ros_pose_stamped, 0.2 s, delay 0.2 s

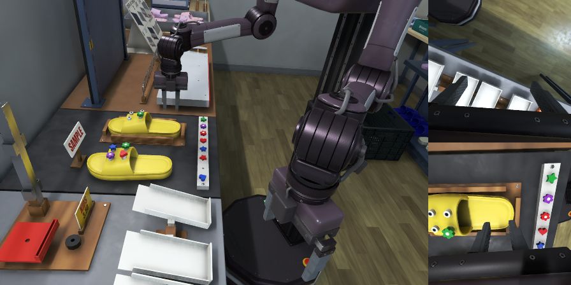R 421 -224 120, 1 0 -100, -96 28 -1, 31. L 404 461 237, 0 0 -100, 0 100 0, 110. Base. Camera 662 685 650, -34 -73 -59, -93 37 8
right_pose: {position: {x: 0.4207, y: -0.2241, z: 0.1203}, orientation: {x: -0.601, y: 0.799, z: -0.003, w: 0.003}}
right_gripper: {position: 0.0309}
left_pose: {position: {x: 0.4037, y: 0.4608, z: 0.2373}, orientation: {x: 0.000, y: -1.000, z: 0.001, w: 0.001}}
left_gripper: {position: 0.1100}
base: {forward: 0.0000, left: 0.0000, turn_left: 0.000}

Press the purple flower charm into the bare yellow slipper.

right_pose: {position: {x: 0.3362, y: -0.2142, z: 0.0917}, orientation: {x: -0.624, y: 0.782, z: -0.001, w: -0.001}}
left_pose: {position: {x: 0.4046, y: 0.4608, z: 0.2370}, orientation: {x: 0.000, y: -1.000, z: 0.001, w: 0.001}}
base: {forward: 0.0001, left: 0.0000, turn_left: 0.000}
